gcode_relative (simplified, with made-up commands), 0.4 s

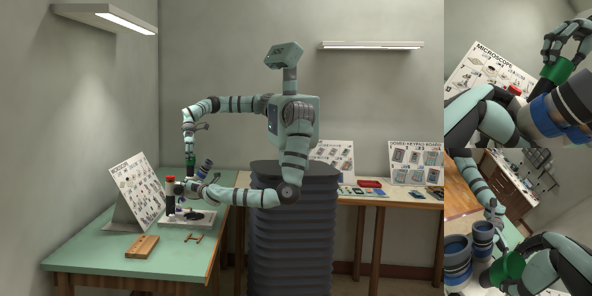R 453 27 299, 0 -2 -100, 14 99 -2, 37, tips 12 14 104, 21 65 105, 5 64 105. L 436 55 190, -8 -99 -13, -99 9 -13, 72, tips 12 4 105, 19 -82 106, 5 -79 107. Base. Camera 461 1665 631, -9 -98 -17, -100 9 2

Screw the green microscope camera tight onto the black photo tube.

T1 G91 G1 X-1.3 Y-0.2 Z-0.4 A0.0 B0.0 C-45.2 S22.5
T2 G91 G1 X0.0 Y0.0 Z0.0 A0.0 B0.0 C0.0 S56.9
